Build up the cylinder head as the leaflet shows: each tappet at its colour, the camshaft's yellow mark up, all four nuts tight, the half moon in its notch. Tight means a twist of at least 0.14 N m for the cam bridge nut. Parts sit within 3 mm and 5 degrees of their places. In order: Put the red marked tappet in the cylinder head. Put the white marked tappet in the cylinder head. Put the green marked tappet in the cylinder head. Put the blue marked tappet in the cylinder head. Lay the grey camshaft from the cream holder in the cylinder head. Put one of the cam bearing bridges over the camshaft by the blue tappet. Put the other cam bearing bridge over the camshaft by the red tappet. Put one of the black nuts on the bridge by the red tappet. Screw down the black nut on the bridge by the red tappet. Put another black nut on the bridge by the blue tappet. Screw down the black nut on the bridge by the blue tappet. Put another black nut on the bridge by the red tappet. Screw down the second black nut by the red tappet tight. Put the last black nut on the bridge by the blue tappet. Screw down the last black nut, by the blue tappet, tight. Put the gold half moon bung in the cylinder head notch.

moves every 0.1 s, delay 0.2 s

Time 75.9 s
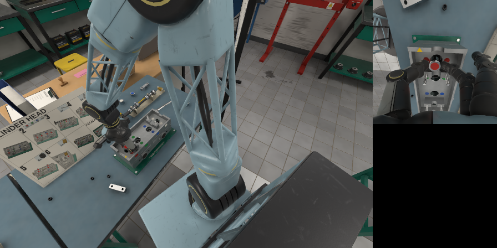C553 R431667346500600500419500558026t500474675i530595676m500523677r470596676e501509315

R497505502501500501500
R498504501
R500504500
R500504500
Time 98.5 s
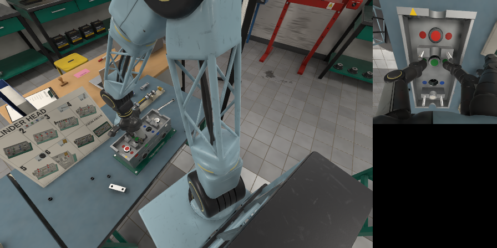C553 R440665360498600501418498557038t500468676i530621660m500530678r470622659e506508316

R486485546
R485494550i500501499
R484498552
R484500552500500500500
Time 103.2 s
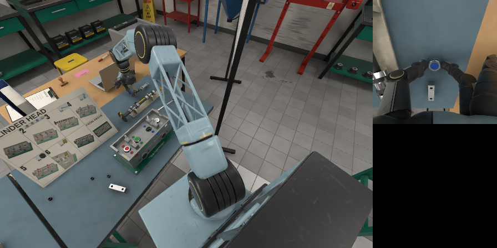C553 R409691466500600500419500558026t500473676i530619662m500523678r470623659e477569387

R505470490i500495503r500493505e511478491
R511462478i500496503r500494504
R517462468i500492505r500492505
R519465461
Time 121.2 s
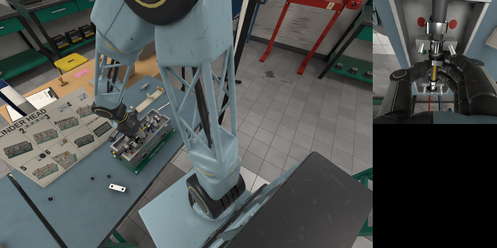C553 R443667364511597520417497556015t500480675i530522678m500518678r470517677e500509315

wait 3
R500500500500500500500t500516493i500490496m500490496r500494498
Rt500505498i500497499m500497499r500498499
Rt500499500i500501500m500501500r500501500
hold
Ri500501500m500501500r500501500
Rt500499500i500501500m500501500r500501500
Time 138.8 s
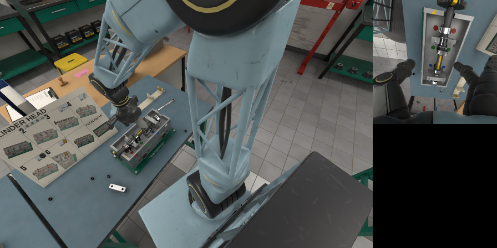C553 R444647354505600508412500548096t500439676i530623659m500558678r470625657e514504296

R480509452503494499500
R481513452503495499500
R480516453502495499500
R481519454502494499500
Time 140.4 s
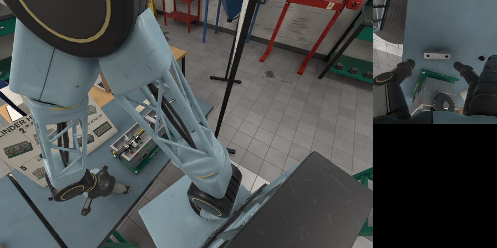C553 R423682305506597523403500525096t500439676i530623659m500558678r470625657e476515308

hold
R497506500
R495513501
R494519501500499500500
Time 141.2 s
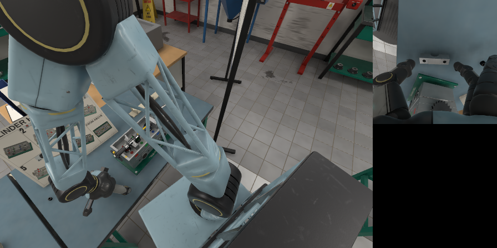C553 R421690306506597523403500524096t500439676i530623659m500558678r470625657e466520310

R501501500
hold
hold
hold
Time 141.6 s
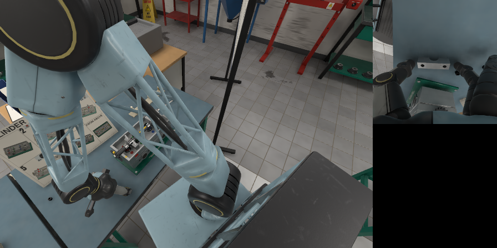C553 R421692306506597524403500524096t500439676i530623659m500558678r470625657e465521310

Rt500503500i500502498m500497500
R500500499t500505500m500495500
hold
Rm500495500
Rt500502500m500495500
Rt500502500m500495500
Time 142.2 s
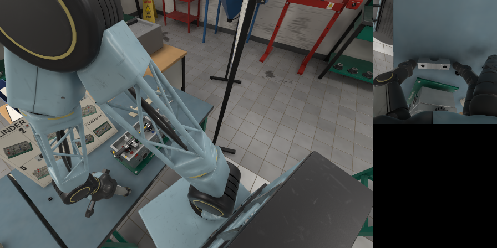C553 R421692305506597524403500524089t500442676i530622660m500554678r470625657e465521309

Rt500504500m500495500
Rt500505500m500495498
Rm500495496
Rt500505500m500495493
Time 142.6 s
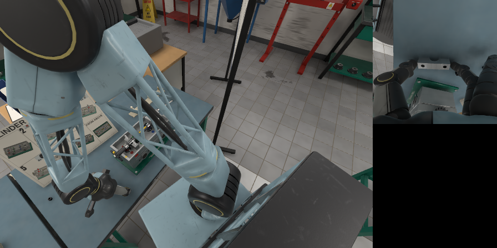C553 R421692305506597524403500524079t500446676i530622660m500548678r470625657e465521309

Rt500503500m500496501r500499501
Rt500507499i500499500m500490502r500496504
Rt500512499i500495504m500483501r500493506
Ri500493506m500481498r500491507
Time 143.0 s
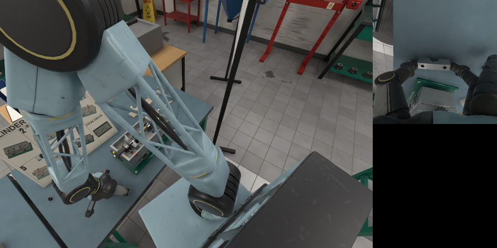C553 R421692305506597524403500524075t500448676i530622660m500546675r470624657e465521309

R501494502t500513499i500494504m500481495r500491507
R501483504i500495503m500482495r500494504
R503469509500502500500i500496503r500497502
R505458515500506500500i500492505
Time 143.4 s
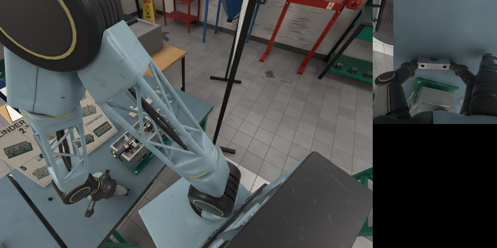C553 R421690306506597524403500524072t500448676i530612668m500544677r470610669e469519309

R506453521500508500500
R507452523500508500500i500497501
R507452524500508499500i500497501r500502498
R507452525500508499500i500496502
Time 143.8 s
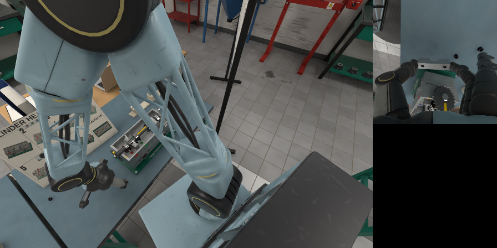C553 R423673313507597523405499532072t500448676i530604673m500544676r470605672e488510306

R507453527500509499500i500494503
R508455530501509499500
R510464536501508499500
R512476543500508500500i500497501
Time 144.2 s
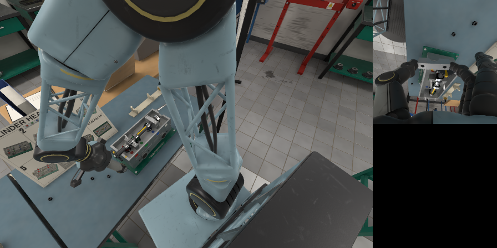C553 R426655322509597522409500541072t500448676i530600674m500544676r470602674e502506300

R513492548500508500500
R513506550500508499500
R512516543501507499500
R509519531
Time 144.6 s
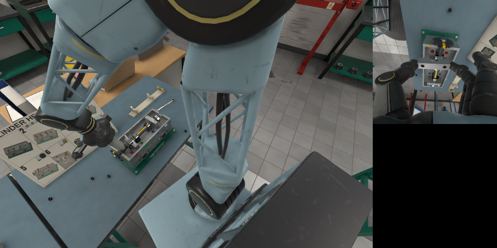C553 R431645339512597520414499552072t500448676i530596676m500544676r470602674e509505297

R506515517
R502508507501500500500
hold
hold
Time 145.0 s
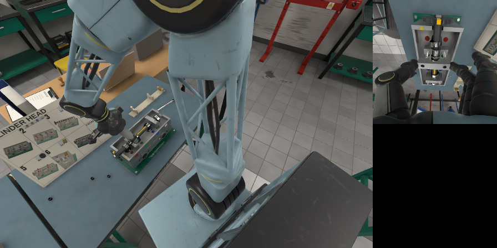C553 R435651352514597520418500557072t500448676i530595676m500544676r470602674e505506304

hold
hold
hold
hold
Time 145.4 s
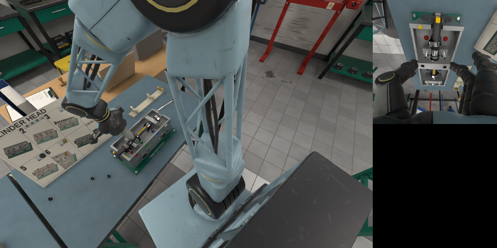C553 R435652353514597520418500557072t500448676i530595676m500544676r470602674e505506305

R499501500
R498503500499501499500
R498504501
R498505501499500499500
R499505500
R499506500
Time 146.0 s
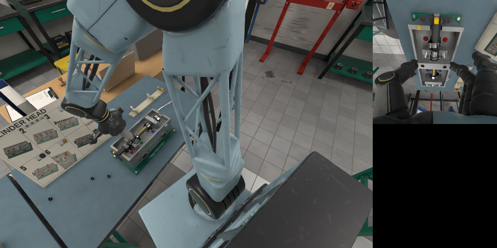C553 R434653353515597519418501558072t500448676i530595676m500544676r470602674e503507307

R500506500
R500505500
R500505500
R500506501
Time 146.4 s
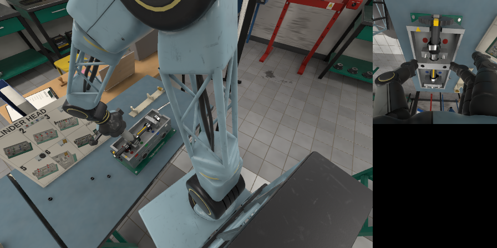C553 R434656353515597519418502557072t500448676i530595676m500544676r470602674e501507308

R500506501
R501505500
R501505499
R500506500
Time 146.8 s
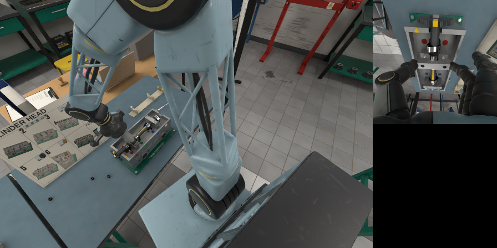C553 R434658353515597519418502557072t500448676i530595676m500544676r470602674e500508310

R500506500
R500505500
R500505500i500499500m500483497
R500506500
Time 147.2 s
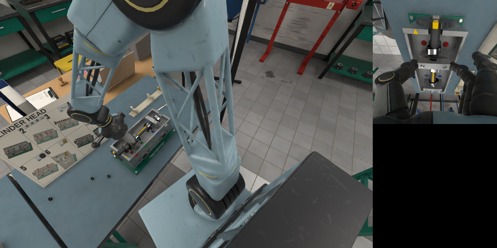C553 R434661353515597519418502557072t500448676i530595676m500544676r470602674e498508311

R500505500
hold
hold
hold
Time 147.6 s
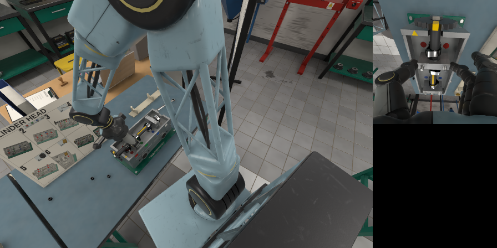C553 R434663353515597519418502557073t500448676i530594676m500544676r470601674e497509313

Rt500506499m500491499r500503498
Rt500501500m500499500r500501500
Rt500499500m500500501
Rm500501502
Rt500499500
Rt500499500i500502499m500501501
Rt500495500i500507497m500506501r500505497
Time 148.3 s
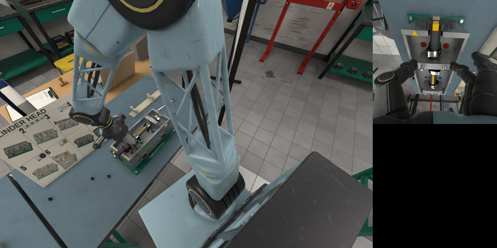C553 R434663353515597519418502557077t500446676i530594676m500547678r470602674e497509312

Rt500491500i500518490m500510500r500513491
Ri500520488m500510500r500515489
Rt500496500i500519488r500510493
Ri500513491m500505500r500511491
Ri500508494m500505500r500508493
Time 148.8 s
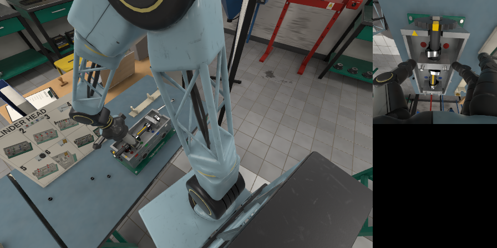C553 R434663353515597519418502557092t500439676i530613666m500554678r470615665e497509312

Ri500503497m500506500
Ri500502498m500507500r500503497
Ri500502498
Ri500504496m500508499
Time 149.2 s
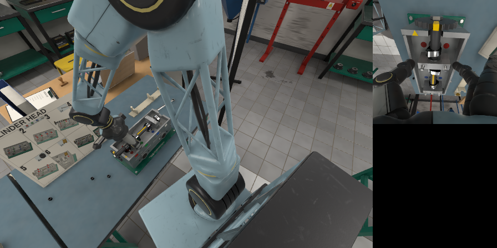C553 R434663353515597519418501557093t500439676i530623659m500555678r470623658e497509312

Rm500509499
hold
R500497501m500503500
R500489500i500505496m500497501
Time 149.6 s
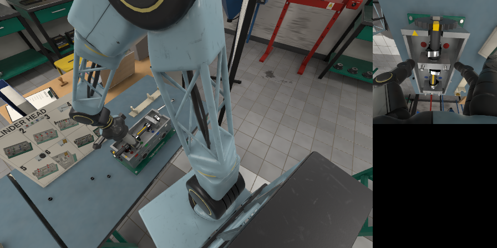C553 R434663353515597519418501557099t500439676i530622660m500561678r470624657e497509312

R500483500
R501482500i500502498m500497500
R501487500m500498500
R500493500
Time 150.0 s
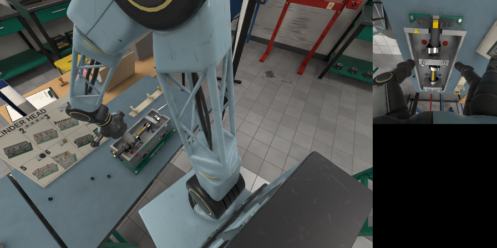C553 R434657353515597519418501557097t500439676i530625656m500560678r470624657e500508309

hold
hold
hold
R492497490499501501500t500503500m500497500
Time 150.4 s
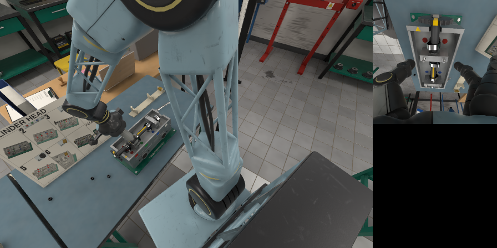C553 R434655353515597519418501557097t500439676i530625657m500559678r470624657e501507308

R483494479497501502500t500506500m500493500
R473493467496501503500t500509500m500490500
R467497461495501504500t500510500m500489498
R466509459495502504500t500508499m500489492e484505510
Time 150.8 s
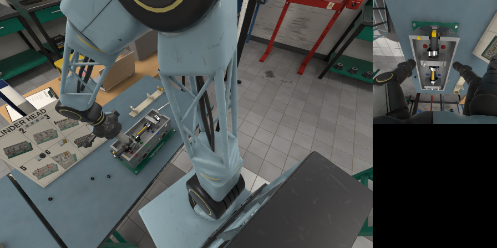C553 R428653345513598516419501558086t500444676i530625657m500553678r470624657e500507307

R467520460494502504500t500508495m500489487
R471532465494502505500t500509491m500490485
R475540469494501505500t500510486m500491490
R481548476494501505500t500510486m500491495
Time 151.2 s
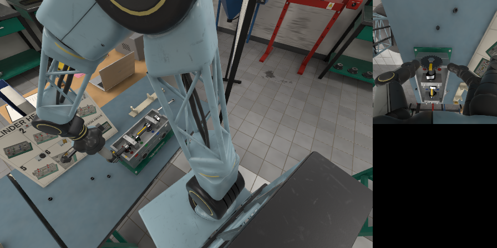C553 R414660329508599509420501560059t500455672i530625657m500537665r470624657e491510312

R486551484494502505500t500509490m500490498
R493546491495502505500t500506495m500489499
R498536496497501504500t500505499m500495500
R501521500t500504500m500495500
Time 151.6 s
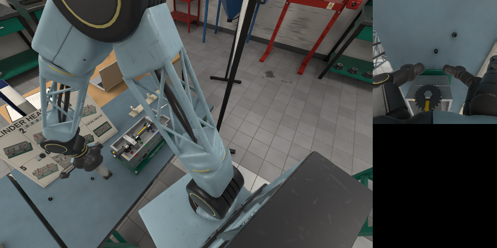C553 R407678321503600502421501562038t500466658i530625657m500527660r470624657e479516319

Rt500504501
Rt500504501m500498500
Rt500506501
hold
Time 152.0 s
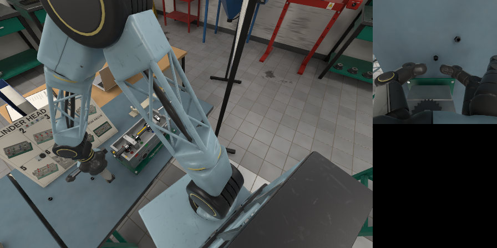C553 R407686321501600500422500562027t500471657i530625657m500521660r470624657e473520323

Rt500499500
Rt500501499i500498502m500496498r500499502
Rt500501500i500500499m500500501r500501500
R500501500499500500500t500501500i500500499m500499500
R498507500t500504499i500497502m500496498r500496503
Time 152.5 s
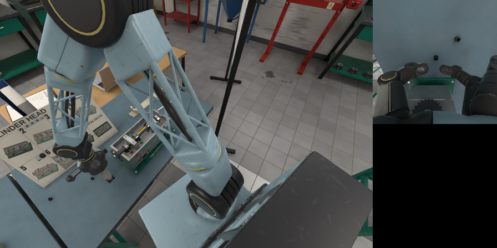C553 R407686321500600500422500562023t500474658i530624657m500520660r470624657e473520323

R497514501500499500500t500502500i500501499m500501500r500500499
R496520501i500501500r500504497
R497521500500499501500i500502499r500505496
R499517500r500504496
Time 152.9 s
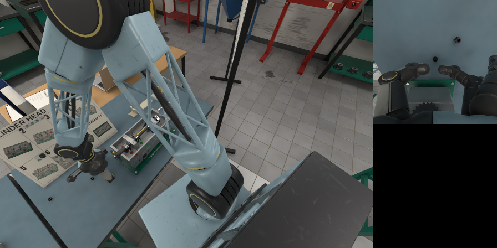C553 R407688321500600500421501562017t500477657i530623658m500517659r470619662e470522324

R500512500
R501506500
hold
R500500500500500500500
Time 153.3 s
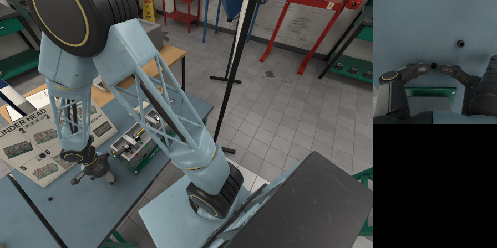C553 R406696321500600500421500561020t500477658i530625657m500520660r470624657e464526326

hold
hold
hold
Rt500502500m500499500
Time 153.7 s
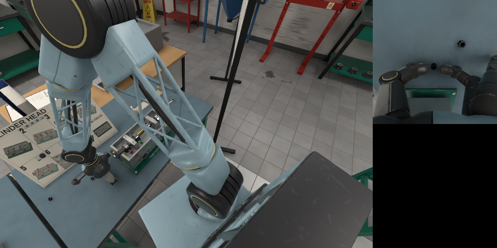C553 R406696321500600500421500561020t500477658i530625657m500520660r470625657e464526326

Rt500505500m500495500
R500499500t500505500
Rt500504500m500495500
Rt500503500m500495500
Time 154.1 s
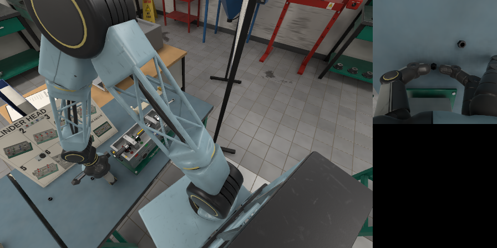C553 R406696321500600500421500561015t500480658i530625657m500518660r470625657e464526326

Rt500503500m500495500
Rt500504500m500495500
Rt500500499m500499499
Rt500501498i500497502m500496497r500497503
Ri500494505r500493506
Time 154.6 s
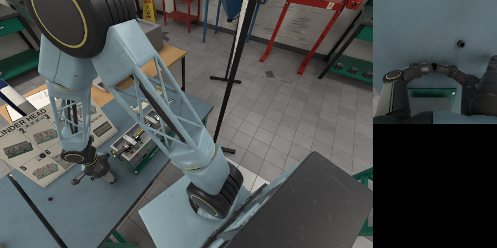C553 R406696321500600500421500561006t500483658i530625657m500513661r470625657e464526326

R500498500t500503499i500493506m500495498r500493506
R500487499i500492506r500492506
R500474500500498500500i500492506m500494498r500492506
R501460501500491500500t500505498i500492506r500492506
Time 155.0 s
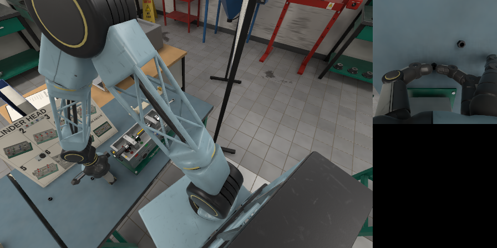C553 R406695321500600500421500561006t500483658i530618662m500512659r470618662e464526326

R502452502500484500500i500492505m500493497r500492505
R504449505500481500500i500492505r500492505
R506450510500480499500i500492505r500492505e543482496
R510453516499480499500i500492505r500492505
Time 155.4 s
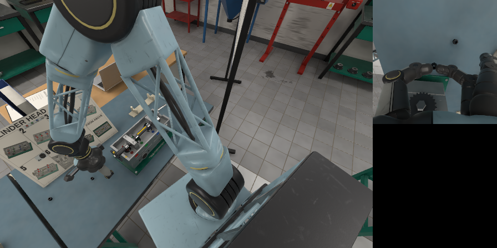C553 R407676322499600500411499545006t500483658i530607670m500512660r470607670e481516322

R514457522499480499500
R517461527500480500500
R520466532500480500500
R523474537500480499500
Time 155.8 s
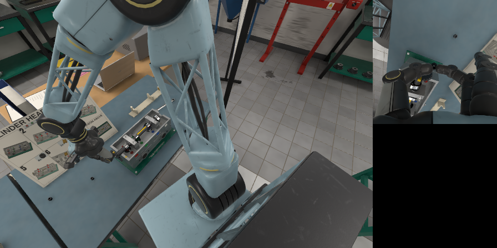C553 R412657330499600500402499518006t500483658i530599675m500512660r470600675e498510318

R525482540499481499500
R526494542500481499500
R526503542500482499500
R522512534500487499500
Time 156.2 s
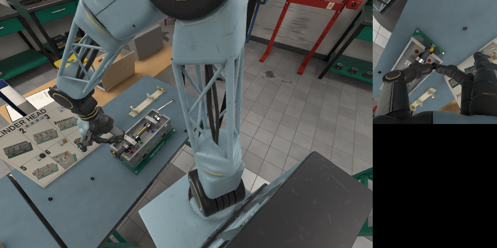C553 R422649347499600499401499489006t500483658i530599675m500512660r470599675e508507314

R515515524500493500500
R508510512501497500500
hold
R500500500
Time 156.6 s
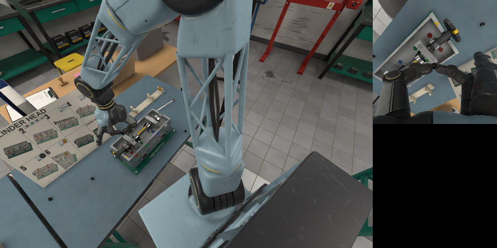C553 R429654357500600499403499476006t500483658i530599675m500512660r470599675e509509320

hold
hold
hold
hold
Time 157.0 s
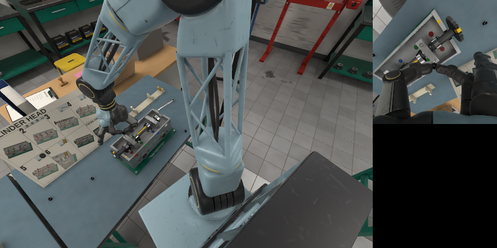C553 R429654357500600499403500476006t500483658i530599675m500512660r470599675e509509320

R500501500
R500503500
R500505499
R501505499501500499500
R501505499
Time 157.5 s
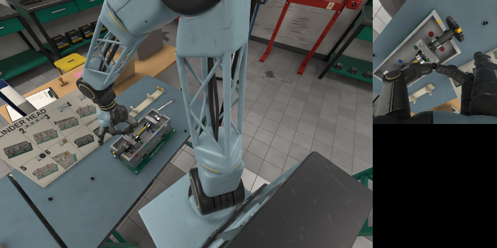C553 R429655357500600499403500476006t500483658i530599675m500512660r470599675e508509320

R500505500
R500505501
R500505500
R500505500
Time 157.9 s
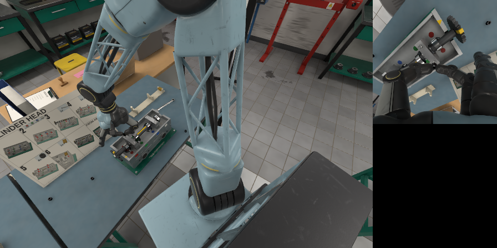C553 R429657357501600500403501476006t500483658i530599675m500512660r470599675e507509322

R500505500
R500504500
hold
R500500500
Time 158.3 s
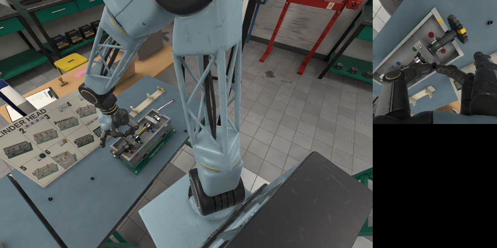C553 R429659357501600500403501476005t500483658i530599675m500512660r470599675e506510323

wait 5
R500500500500519501500t500505497i500500499m500492495r500499500
R500500500500538501500t500506496m500490494
R500500500500546500500i500499500r500499500
R500500500500545500500t500507496i500496501r500497501
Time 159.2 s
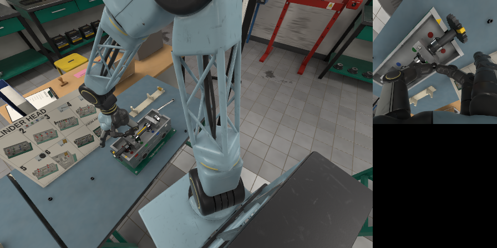C553 R429659357500600500400500494005t500483658i530598675m500512660r470598675e506510322

R500500499500545500500
R500500499500545500500
R500500499500545500500
R500500499500545500500
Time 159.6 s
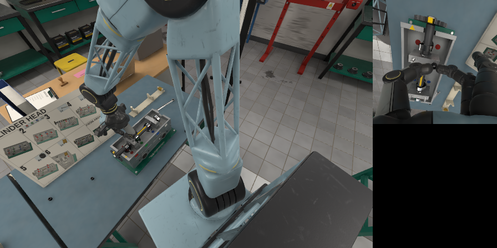C553 R429659357500600500417500556005t500483658i530594676m500512660r470596676e503509319

R500500499500545500500
R499500499500545500500
R499500499501544500500
R499500498501544500500
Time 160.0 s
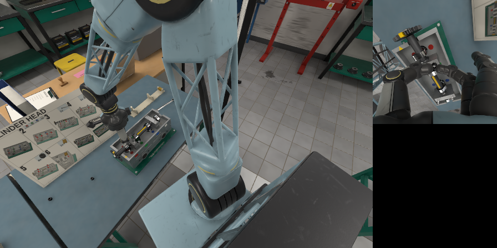C553 R430660357500600500469500595005t500484658i530594676m500512660r470595676e502509316

R499500498500545500500
R499500499500545500500
R498500499500544500500
R498500499500544500500
